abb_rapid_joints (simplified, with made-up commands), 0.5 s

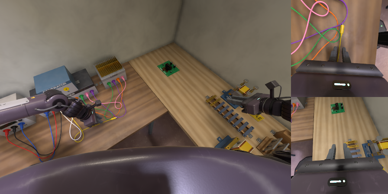R joints 18 122 -71 119 12 18 82, 387 -454 987, 65 31 -70, 43 -90 0, 24. L joints 76 71 -111 114 -47 -10 57, 375 253 830, 9 -23 -97, -93 -36 0, 16. Torso joints 780. Base. Camera 121 -5 1476, 53 -3 -85, -6 -100 0
T_ROB_R: MoveAbsJ [17.8,122.1,-71.2,118.9,12.4,17.7,82.4], v10, fine, tool0;
T_ROB_R: g_MoveTo 24.2;
T_ROB_L: MoveAbsJ [76.3,71.0,-111.3,113.9,-47.0,-9.8,57.2], v10, fine, tool0;
T_ROB_L: g_MoveTo 16.2;
Set_torso [779.5];
Set_base [0.0,0.0,0.0];

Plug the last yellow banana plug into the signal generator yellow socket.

T_ROB_L: MoveAbsJ [72.1,67.0,-112.4,108.9,-42.4,-10.1,54.0], v80, fine, tool0;
Set_base [0.1,0.0,0.0];
